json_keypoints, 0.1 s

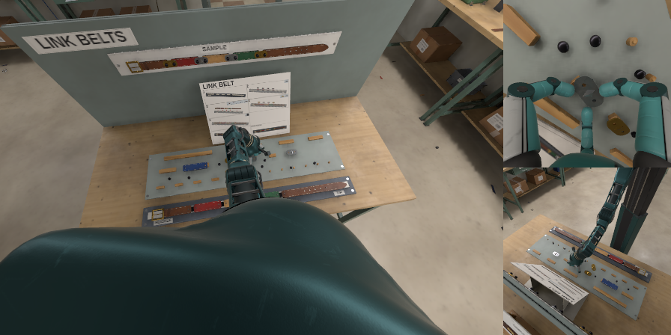R 547 186 6, 0 0 -100, -75 67 0, 41, tips 0 -29 135, 25 14 136, -25 14 135. Base. Head 19 62. Camera 90 21 833, 44 15 -89, 33 -95 0
{"arm": {"points": [546.5, 186.1, 126.1, 569.6, 165.7, 6.1, 524.0, 206.4, 6.0], "thumb": [0.0, -29.3, 135.0], "index": [24.8, 14.3, 135.6], "middle": [-24.7, 14.3, 135.4]}, "base": [0.0, 0.0, 0.000], "head": [0.332, 1.089]}

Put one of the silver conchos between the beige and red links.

{"arm": {"points": [546.3, 186.1, 124.9, 566.1, 168.5, 4.9, 526.5, 204.0, 4.9], "thumb": [0.0, -25.2, 136.1], "index": [21.2, 12.5, 136.7], "middle": [-21.6, 12.2, 136.3]}, "base": [-0.1, 0.0, 0.000], "head": [0.329, 1.089]}
